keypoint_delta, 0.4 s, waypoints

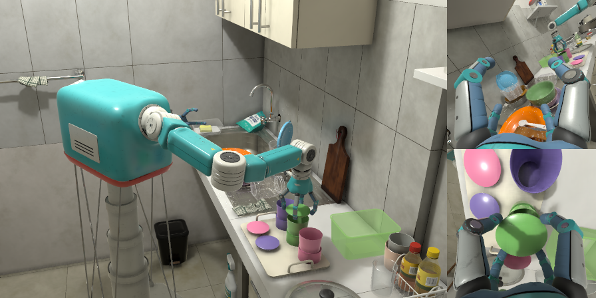R 250 781 1309, 0 100 2, 94 0 -35, 80, tips 0 -48 123, 46 0 123, 0 45 123, -45 0 123. L -130 693 1925, 82 -18 -54, -57 -25 -78, 109, tips 0 62 123, 61 0 123, 0 -61 124, -61 0 123. Base. Camera 921, 0 39 92, 100 0 0

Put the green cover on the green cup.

R503523506513501492485501502t500500500i494500500m500494499r507500499 L500500500497499496502501503t500500500i500500500m500500500r500500500 B500500500
